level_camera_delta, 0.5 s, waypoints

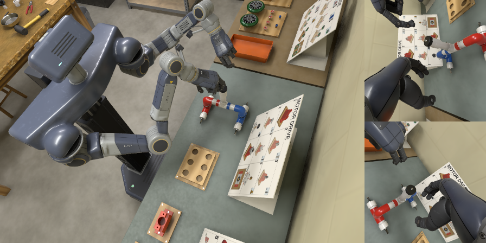R -18 782 574, 2 100 3, 100 -2 9, 51, tips 15 14 124, 24 79 126, 7 80 125, -10 40 66, -21 39 60. L 77 816 751, 46 88 7, -10 -2 99, 51, tips 15 -14 125, 24 -80 125, 7 -80 126, -10 -40 66, -21 -39 60. Base. Camera 1072, -14 87 48, 99 16 0

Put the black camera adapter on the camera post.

R489501492499500501501t500501500i499500500m500500500r500500500l500500500 L500500501t500500500i500501500m500501500r500500500l500500500 B500500500
